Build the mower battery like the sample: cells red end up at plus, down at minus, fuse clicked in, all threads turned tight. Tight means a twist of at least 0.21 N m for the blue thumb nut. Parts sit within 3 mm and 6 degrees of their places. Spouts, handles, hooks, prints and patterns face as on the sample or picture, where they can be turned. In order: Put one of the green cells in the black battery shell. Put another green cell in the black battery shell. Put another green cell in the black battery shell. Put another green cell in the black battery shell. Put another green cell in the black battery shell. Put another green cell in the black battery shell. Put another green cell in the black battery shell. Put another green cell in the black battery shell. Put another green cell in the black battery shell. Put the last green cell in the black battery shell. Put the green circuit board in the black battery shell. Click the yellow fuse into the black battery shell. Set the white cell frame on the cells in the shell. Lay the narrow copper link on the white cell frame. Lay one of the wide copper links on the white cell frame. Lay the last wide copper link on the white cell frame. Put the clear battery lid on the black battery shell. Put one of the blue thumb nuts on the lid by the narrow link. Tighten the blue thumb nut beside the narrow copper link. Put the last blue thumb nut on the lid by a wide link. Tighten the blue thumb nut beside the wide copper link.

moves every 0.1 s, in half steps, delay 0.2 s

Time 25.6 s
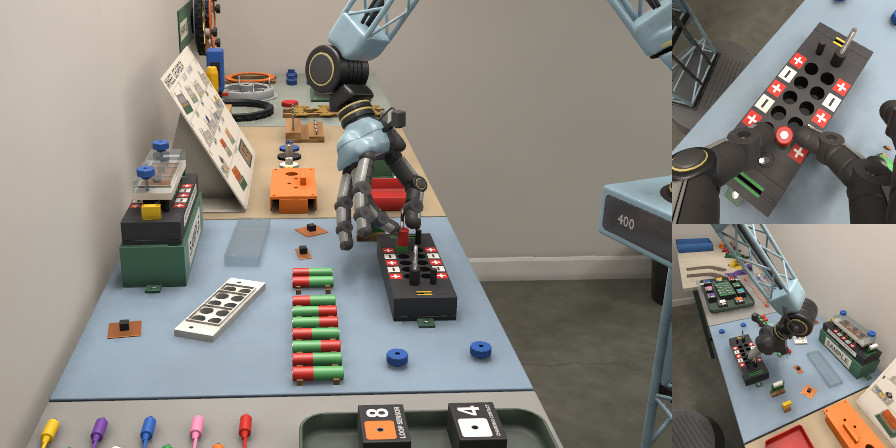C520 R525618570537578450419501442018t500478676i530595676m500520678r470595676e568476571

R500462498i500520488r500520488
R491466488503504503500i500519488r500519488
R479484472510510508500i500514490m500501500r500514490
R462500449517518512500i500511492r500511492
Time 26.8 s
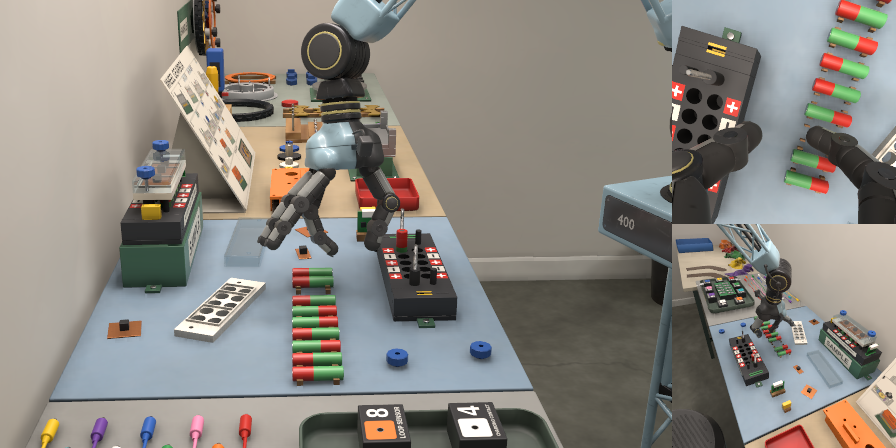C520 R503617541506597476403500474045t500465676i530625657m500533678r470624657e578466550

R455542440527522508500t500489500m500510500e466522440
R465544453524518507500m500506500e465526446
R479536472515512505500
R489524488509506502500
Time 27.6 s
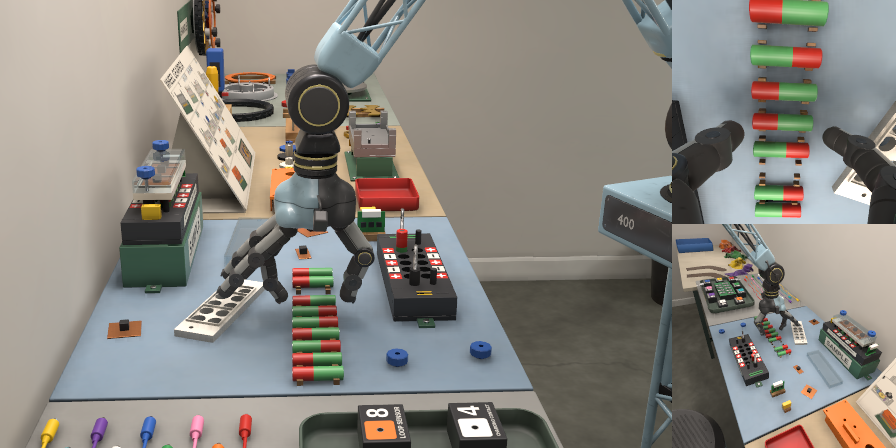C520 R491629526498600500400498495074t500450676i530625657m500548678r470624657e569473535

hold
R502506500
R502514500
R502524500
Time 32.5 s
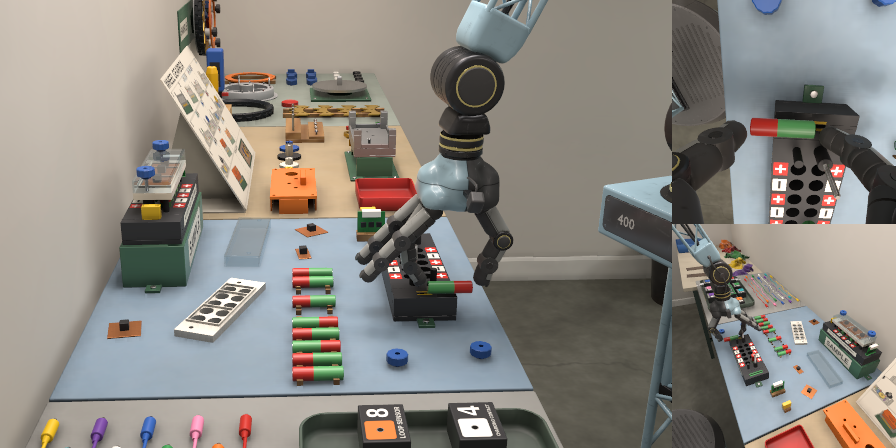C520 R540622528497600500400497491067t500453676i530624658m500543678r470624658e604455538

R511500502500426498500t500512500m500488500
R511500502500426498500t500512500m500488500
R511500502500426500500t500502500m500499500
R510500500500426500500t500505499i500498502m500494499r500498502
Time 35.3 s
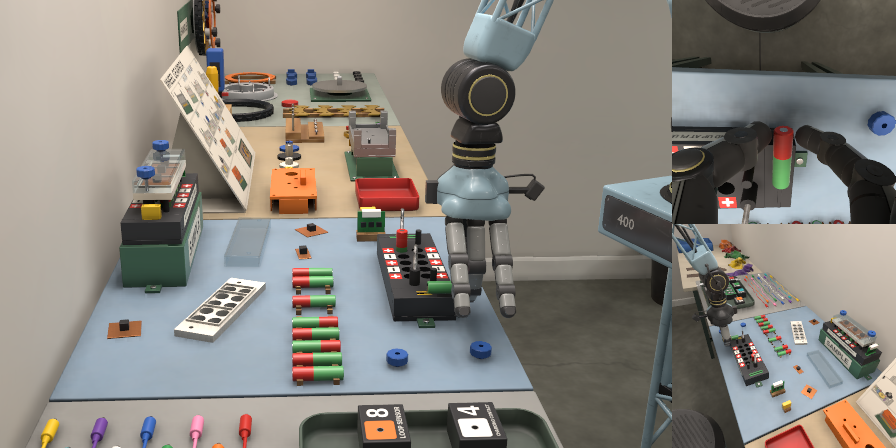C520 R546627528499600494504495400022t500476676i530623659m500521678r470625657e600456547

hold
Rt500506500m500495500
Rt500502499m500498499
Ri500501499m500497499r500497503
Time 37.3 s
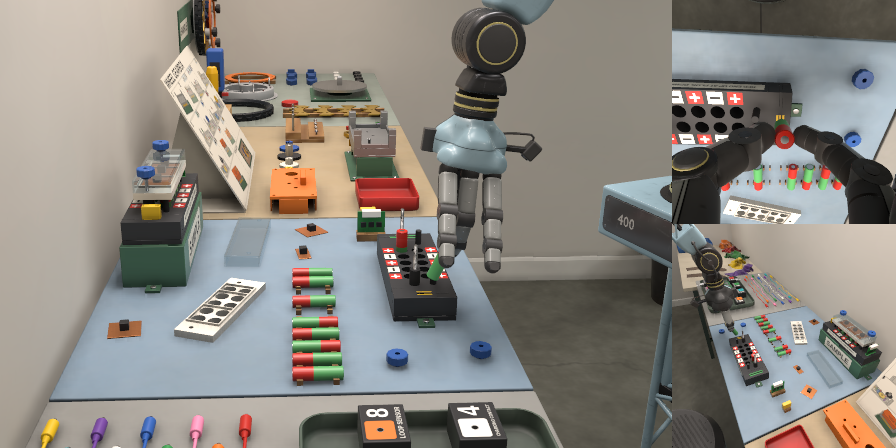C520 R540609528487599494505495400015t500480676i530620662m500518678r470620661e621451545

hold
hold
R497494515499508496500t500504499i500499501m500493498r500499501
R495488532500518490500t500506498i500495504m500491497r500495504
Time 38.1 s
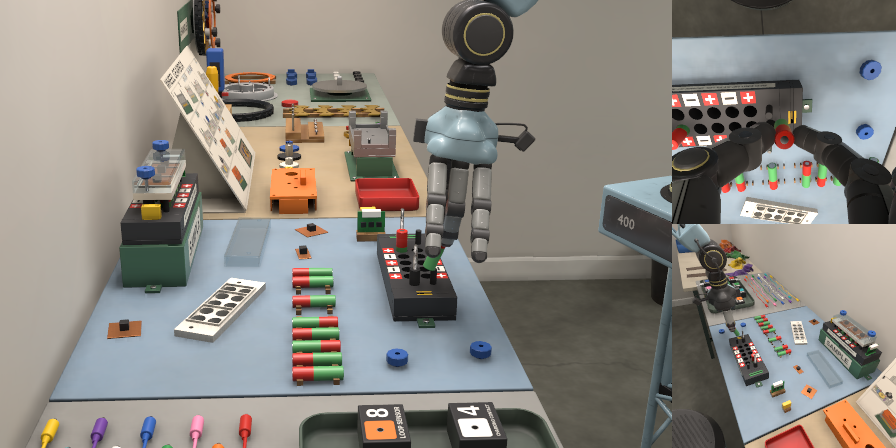C520 R538607534491599495494494400014t500480676i530616664m500518678r470616665e620451546

R478494612491554469500i500499501
R480500607487550472500
R486512589489540478500i500501499r500500499
R491526566492530483500
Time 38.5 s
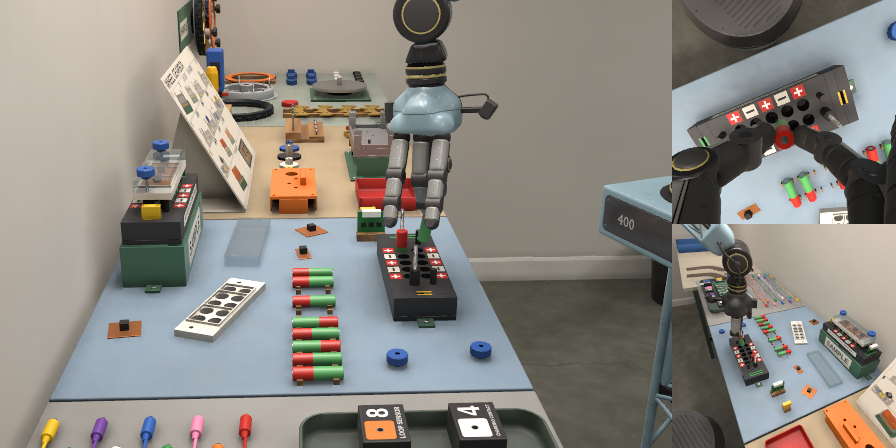C520 R535604555509599489458494409014t500481676i530607671m500518678r470608670e610453553

R494536534496518491500r500501499e453522537
R497540513i500497502r500494503
R499534504i500496502r500492505
R502522500
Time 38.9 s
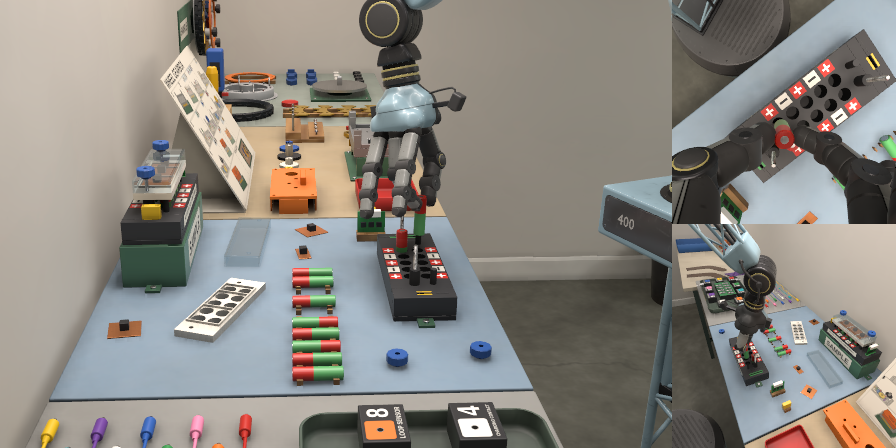C520 R533608569518596479438495422014t500481676i530607670m500518678r470607670e598458562

R500512500
Ri500496502
R500500500
Ri500495502r500500499
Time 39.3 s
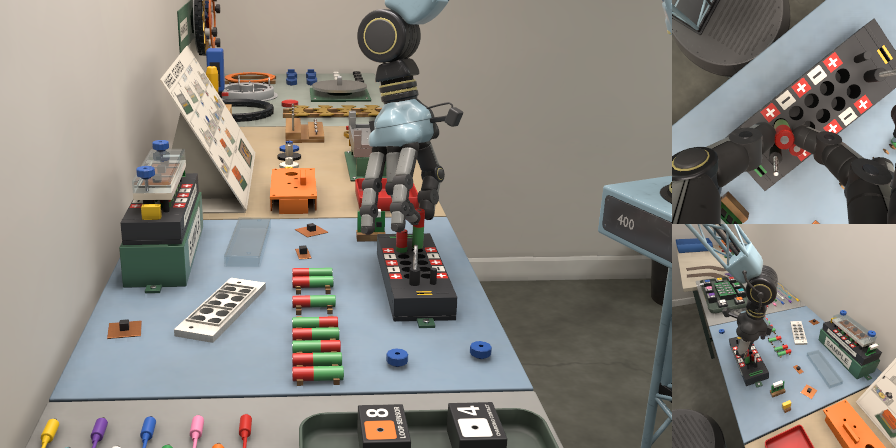C520 R533613569518596479438495422014t500481676i530603673m500518678r470600675e594460564

hold
Ri500497501r500499500
R500500500500500498500i500496501r500496501
R500502500
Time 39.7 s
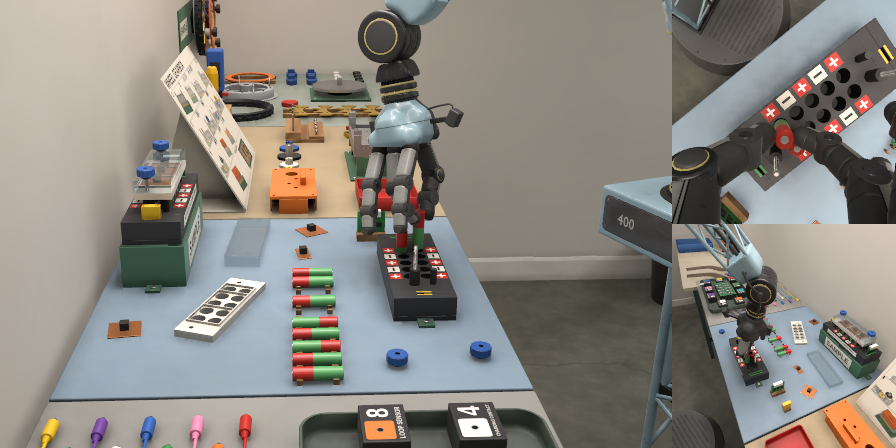C520 R533614569518596479438495422014t500481676i530598675m500518678r470599675e594460564

R498504500
R500508500
R500510500
R500510500
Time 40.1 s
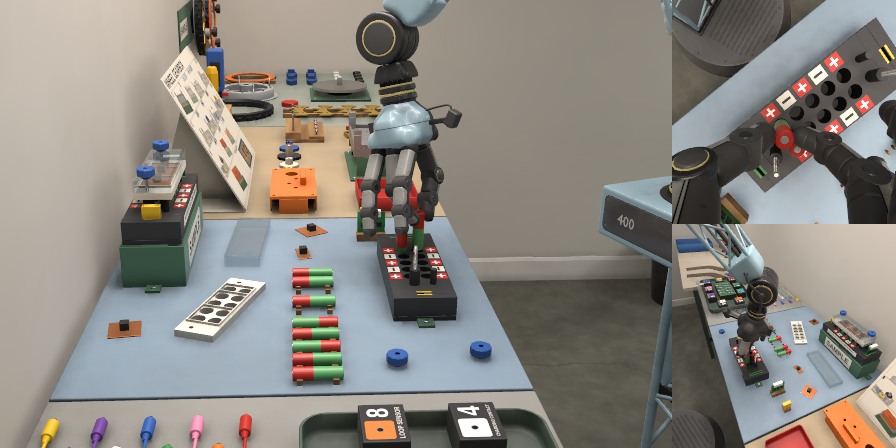C520 R532614569519596479438495422014t500481676i530594676m500518678r470595676e593460564

R500508500
R500506500
hold
hold
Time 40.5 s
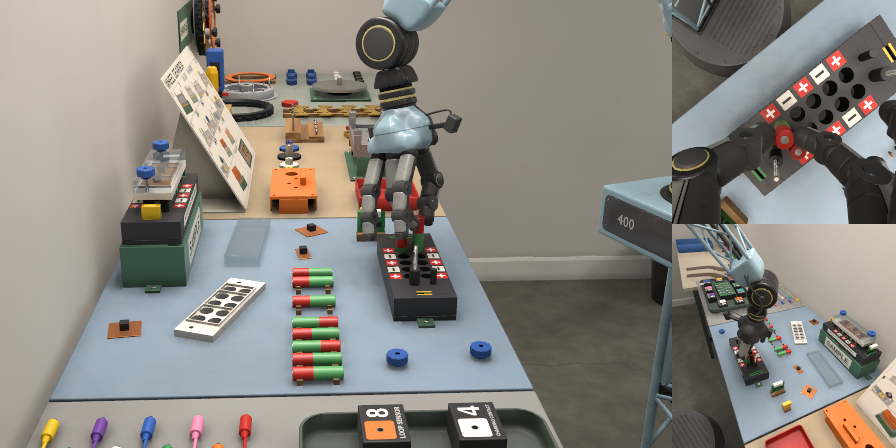C520 R532616569519596479438495422014t500481676i530594676m500518678r470594676e592461565

hold
R500504500
R500510500
R500518500
R502522500
R500522500
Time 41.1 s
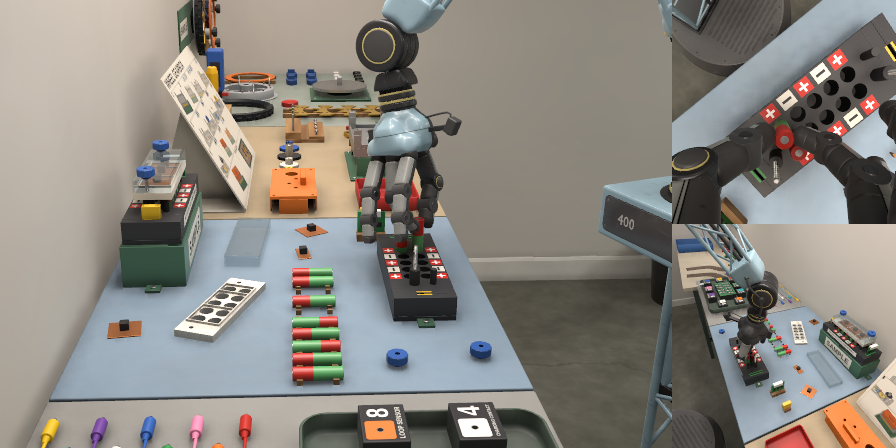C520 R532617569519596479438495422014t500481676i530594676m500518678r470594676e591462565

R500516500t500504499m500493498
Rt500501499m500498499
Rt500499500m500501500
hold
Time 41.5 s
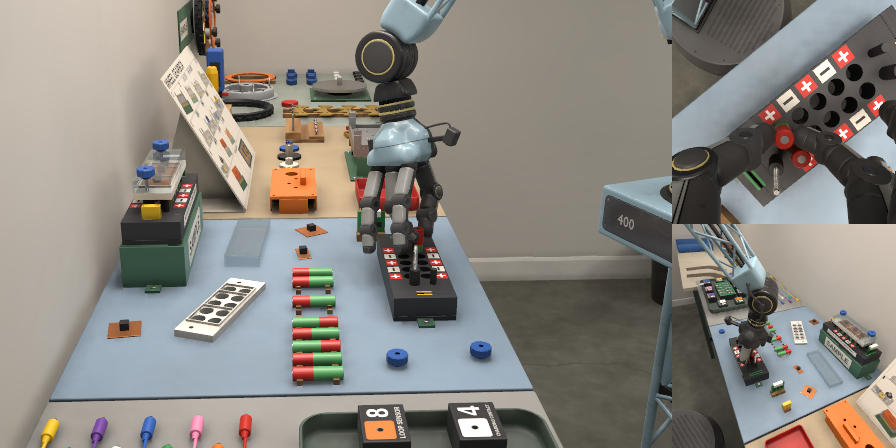C520 R532621569519596479438495422014t500480676i530594676m500518678r470594676e588463567

R500500500t500499500m500501500
Rt500499500m500501500
Rt500498500i500504498m500501500r500504498
Rt500498500
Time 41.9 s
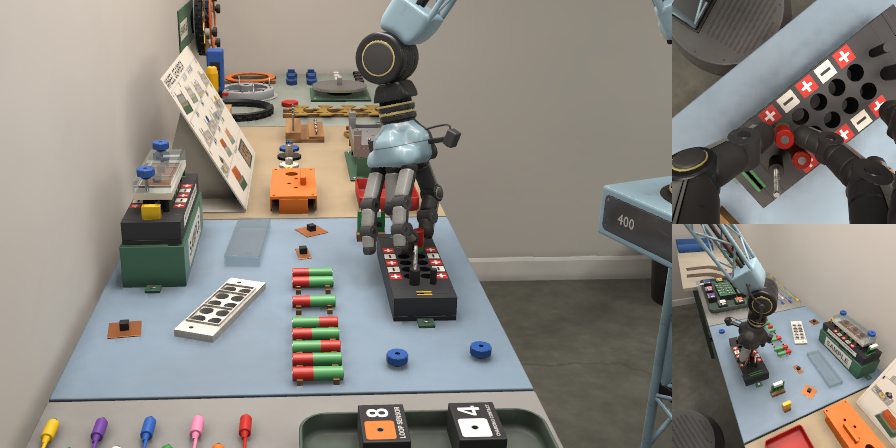C520 R532622569519596479438495422017t500479676i530594676m500519678r470594676e588463567

R500498500
R500484500
R500470498
R491470488i500509496r500509496
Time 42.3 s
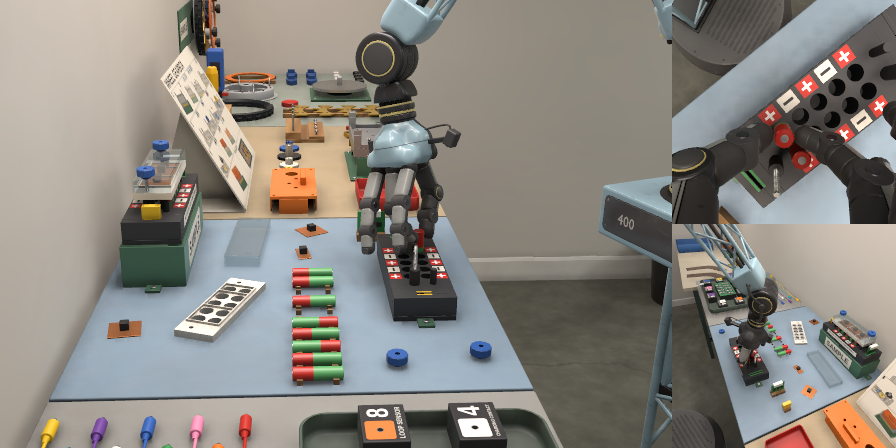C520 R532622569519596479438495422019t500478676i530597674m500520678r470598674e588463567

R480478474503500503500i500517491r500514492
R463484453505500505500i500516490m500501500r500520488
R450482434508500506500t500499500i500515490m500502500r500517488
R438486416508508508500t500496500i500512491m500505500
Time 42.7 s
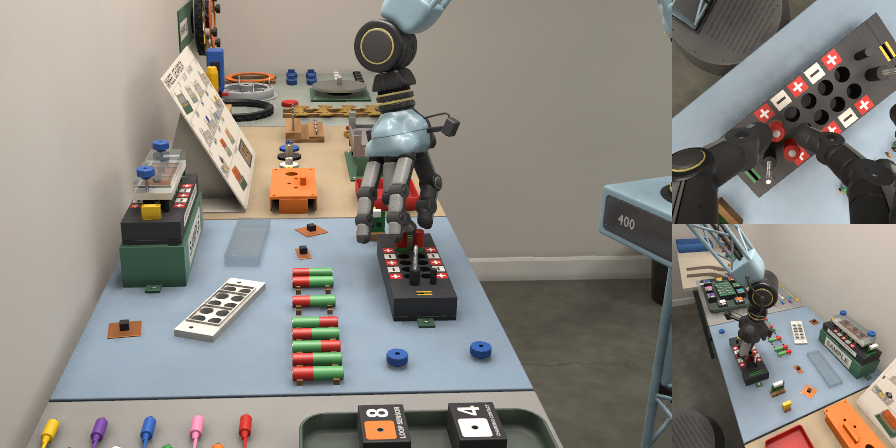C520 R531617567518596480438495422020t500477676i530605671m500520678r470605671e591461564

R430494409509518510500t500493500m500508500r500507494
R427500406510532510500t500490500i500505496m500511500
R427504406510544510500t500488500i500503497m500512500
R430510409510552510500t500488500m500512500
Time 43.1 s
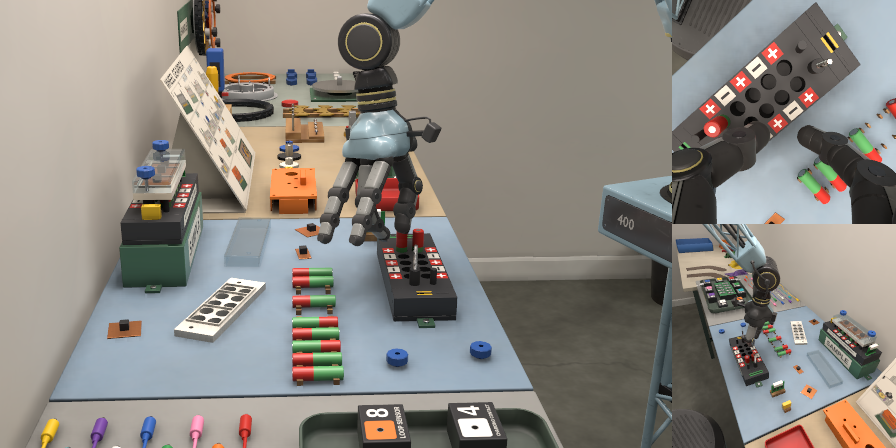C520 R519614552512598484434496425028t500473676i530622660m500524678r470622659e589461557

R436516416510556508500t500487500i500501499m500512500r500501499
R438524420512558506500t500487500m500512500
R439534424512556506500t500489500m500510500
R445542433512552506500
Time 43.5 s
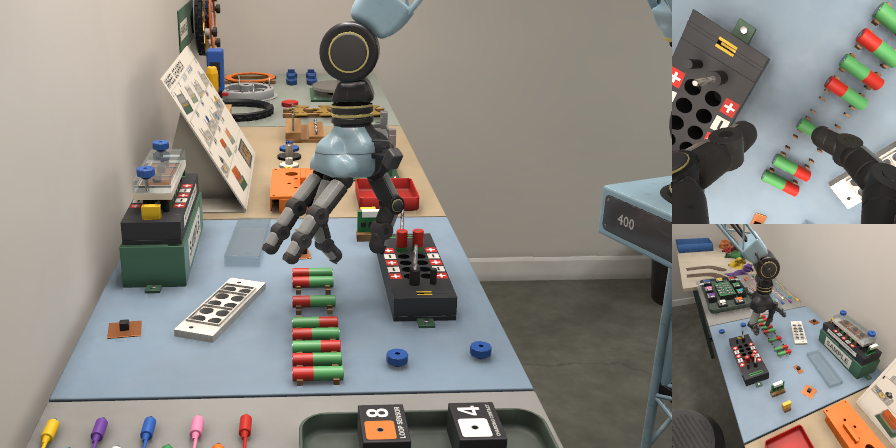C520 R505616534502599490413497451055t500461676i530624657m500538678r470624657e583463546

R456548444511546504500
R471546462509534502500
R482536477505520503500
R494522493
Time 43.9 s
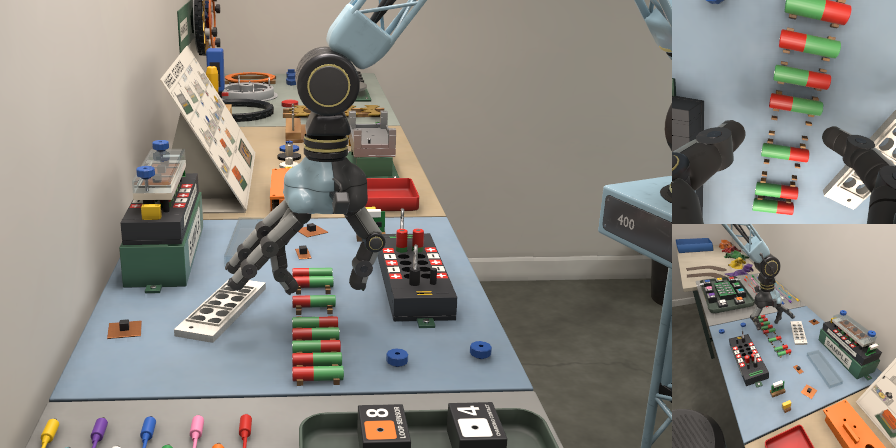C520 R494623520498600498401498486074t500451676i530625657m500548678r470625657e574470531

R498508500500504502500
hold
hold
hold
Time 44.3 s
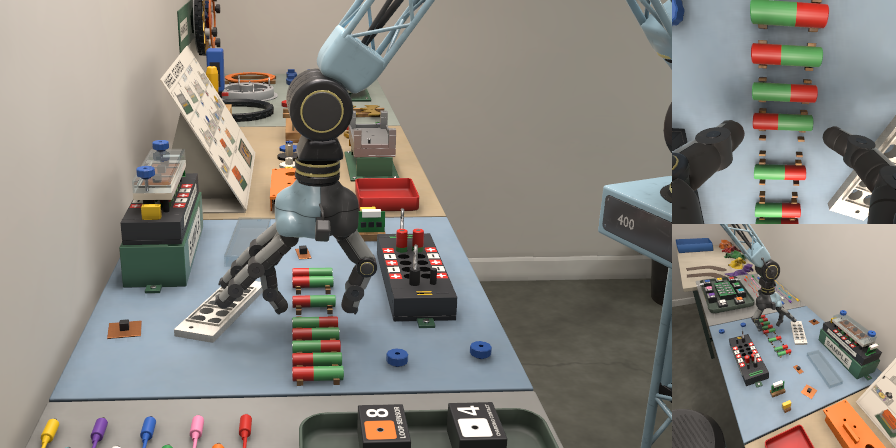C520 R491629518497600500400497495075t500450676i530625657m500548678r470625657e570473527

R500508500
R502516500
R502524500
R502526500
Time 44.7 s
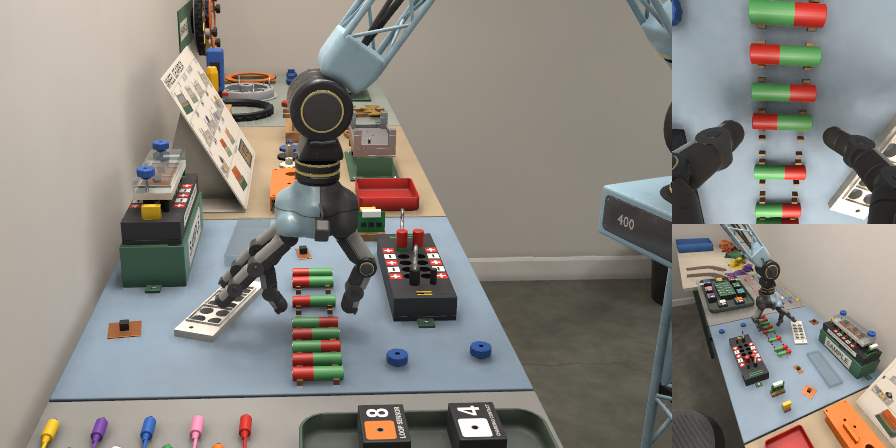C520 R491629517497600500400497496075t500450676i530625657m500548678r470625657e570473526

R500524500
R500516500t500502500m500498500
R500508502t500505500m500495500
hold
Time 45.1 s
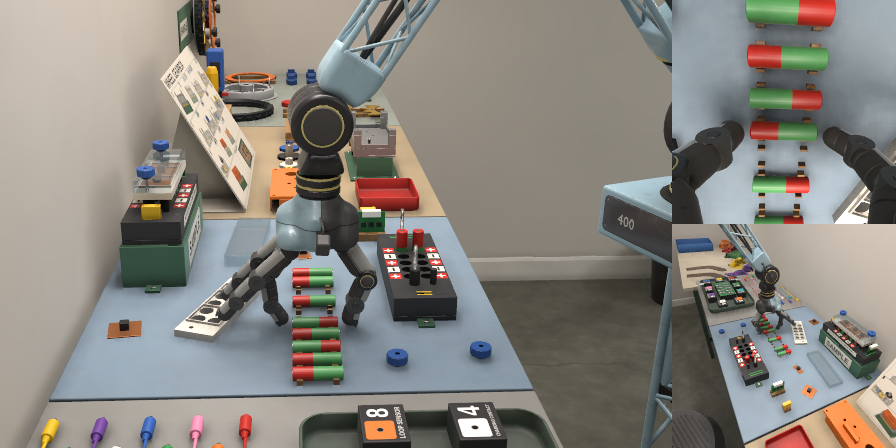C520 R492634517497600500400497496075t500450676i530625657m500548678r470625657e567476526

Rt500505500m500495500
Rt500505500m500495500
Rt500505500m500495500
Rt500505500m500495500
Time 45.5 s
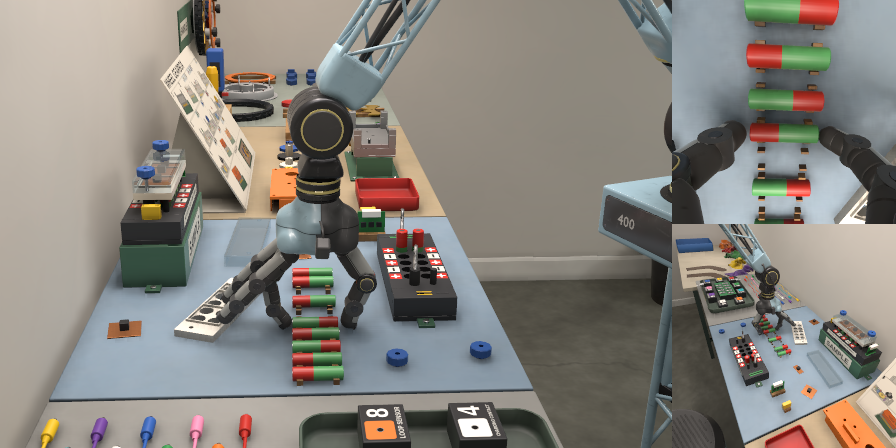C520 R492635518497600500400497496068t500452676i530625657m500543678r470625657e566476526

Rt500505500m500495500
Rt500503499i500499501m500496499r500499501
Rt500504499i500493506m500494499r500495505
Rr500493506
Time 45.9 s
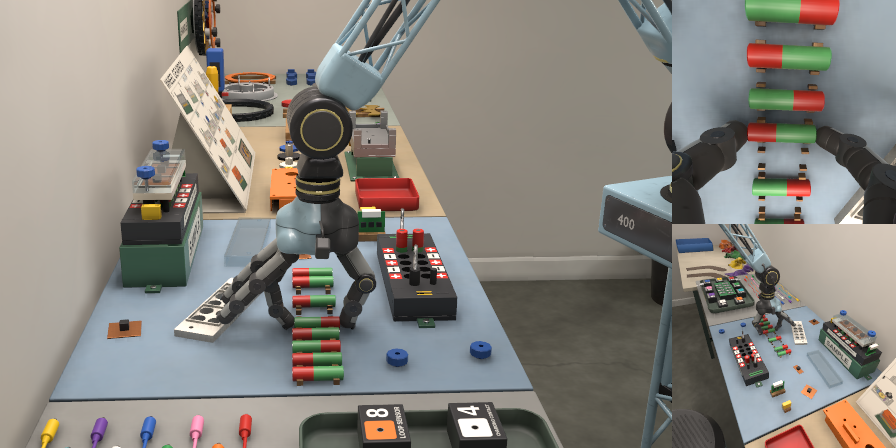C520 R492635518498600500400498496062t500454676i530625657m500540678r470625657e566476526

R500494500t500505499i500493506m500494499r500493506
R504484501i500492506r500493506
R517466502i500492506r500492506
R534450506
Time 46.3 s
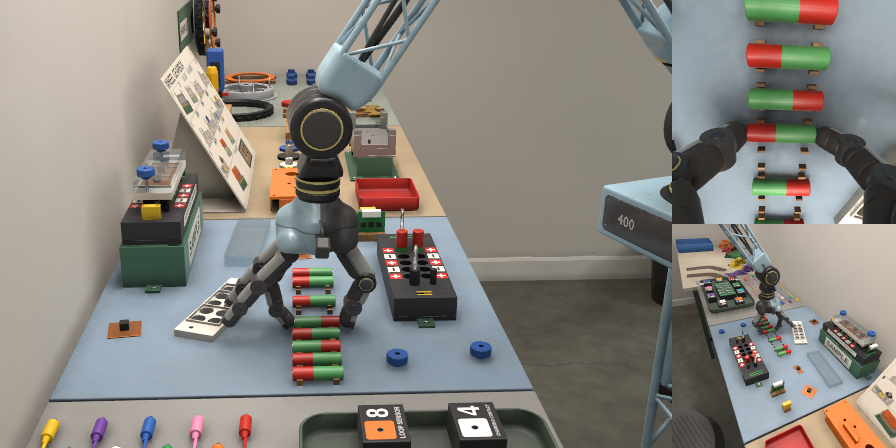C520 R492634518497600500400497496061t500454676i530618663m500539678r470618663e566476526

R558442513t500505500i500495503r500498502
R580446518r500498501
R599458520i500497502r500498501
R608470522i500496502r500498501
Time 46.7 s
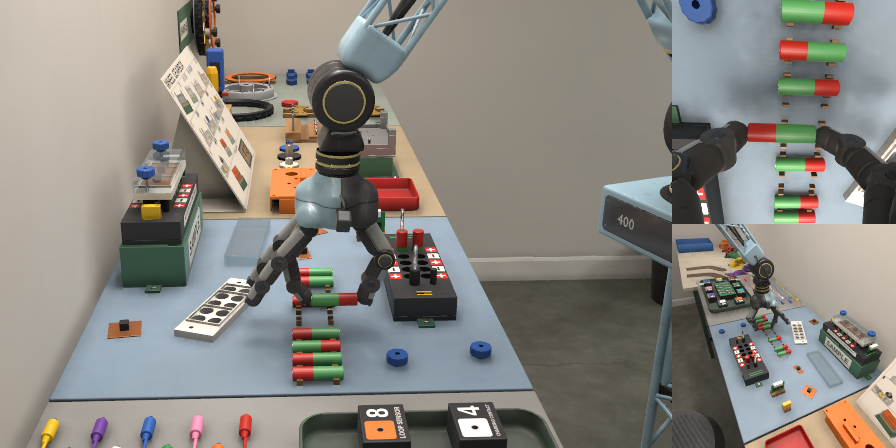C520 R500625519496600500400496496061t500455676i530610669m500539678r470612667e576469528

R614484523r500497502
R615496525
R606510523
R591520520
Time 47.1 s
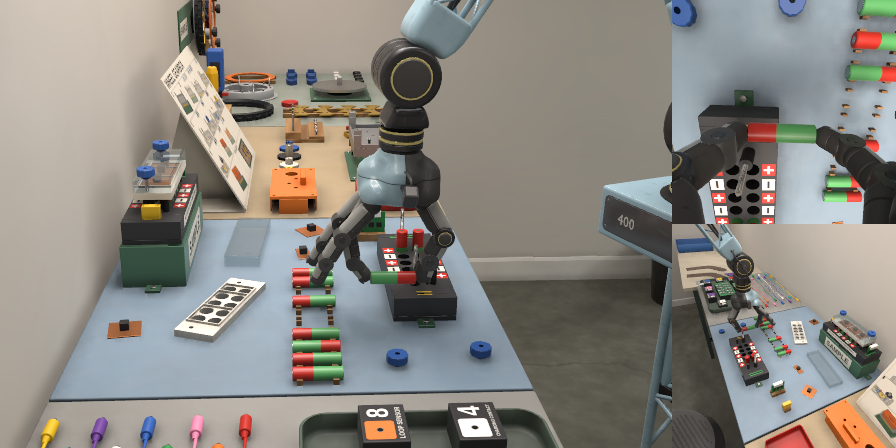C520 R522619524496600500400496495061t500455676i530605671m500539678r470609669e593460532

R567524513
R543524509
R521518503
R507512503t500503499m500495499
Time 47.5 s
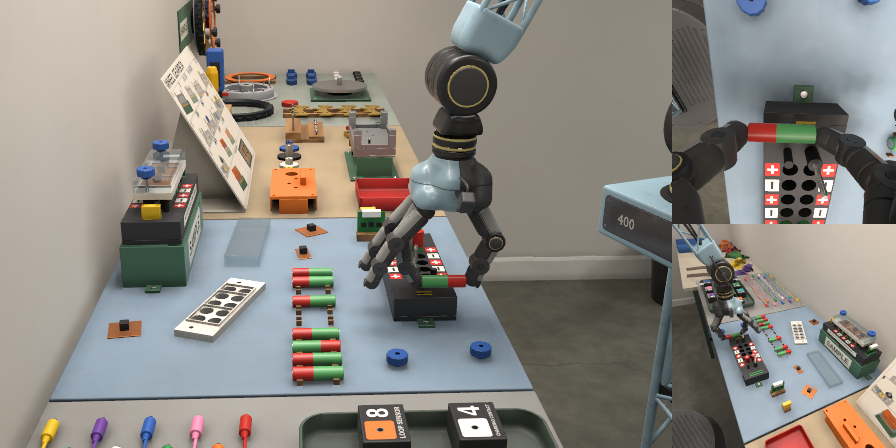C520 R538623527496600500400496496061t500455676i530605671m500539678r470608670e602456535

R500506502t500501500m500498500
R500502500t500499500m500501500
hold
Rt500499500m500501500
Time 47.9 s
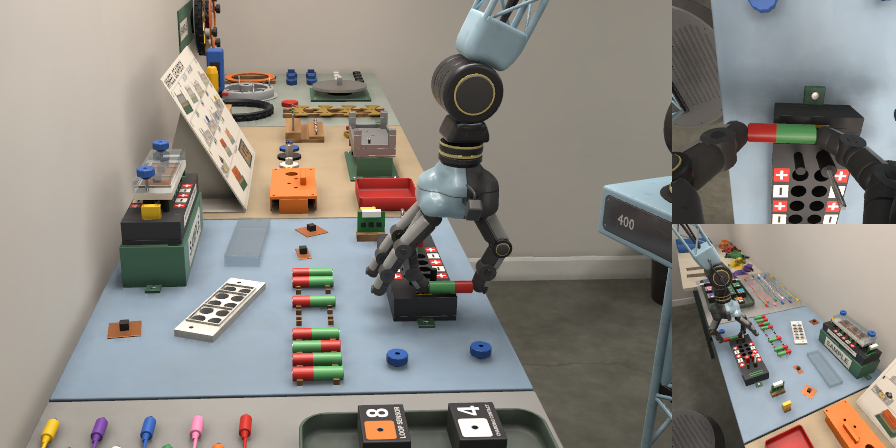C520 R540625528497600500400497496062t500455676i530605671m500540678r470607670e601456534

Rt500499500m500501500
Rt500496500m500503500
Rt500496500m500503500
Rt500497500i500504498m500504500r500503498
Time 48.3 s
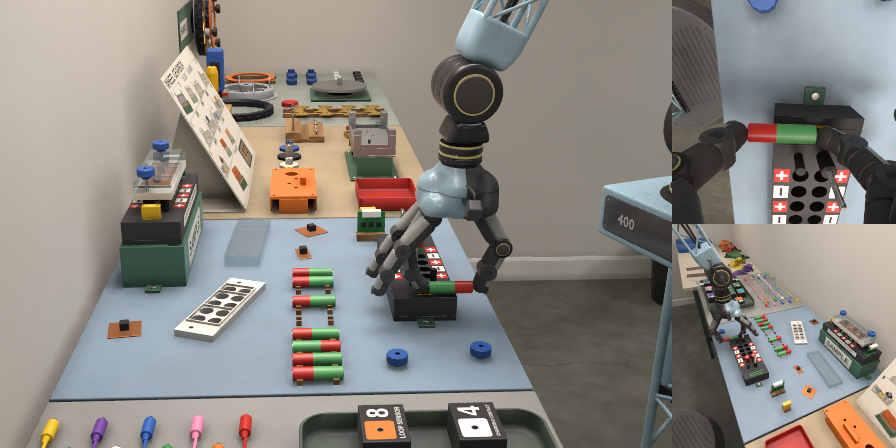C520 R540625528497600500400497496065t500453676i530605671m500541678r470607670e601457534

Rt500499500i500511493r500510493
R500498500t500501500i500514491r500513490
R500490500i500514490r500512490
R500478500500496500500t500502500i500511491m500498500r500510492
